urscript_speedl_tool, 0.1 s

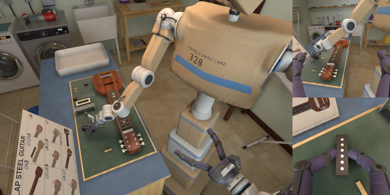R -353 852 580, -66 74 11, 15 0 99, 15, tips 0 -15 145, 0 17 146. L 164 517 292, -54 7 84, 84 0 54, 126, tips 0 75 146, 0 -74 147. Base. Camera 888, 0 71 70, 100 1 0

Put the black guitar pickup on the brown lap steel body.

speedl(in_tool([-0.001, 0.002, -0.002, 0.00, 0.00, 0.00]), a=5) # right
rq_move(255) # right
set_thumb([0.000, 0.000, 0.000]) # right
set_index([0.000, 0.000, 0.000]) # right
speedl(in_tool([0.000, 0.000, 0.000, 0.00, 0.00, 0.00]), a=5) # left
rq_move(0) # left
set_thumb([0.000, 0.000, 0.000]) # left
set_index([0.000, 0.000, 0.000]) # left
set_base([0.000, 0.000, 0.00])
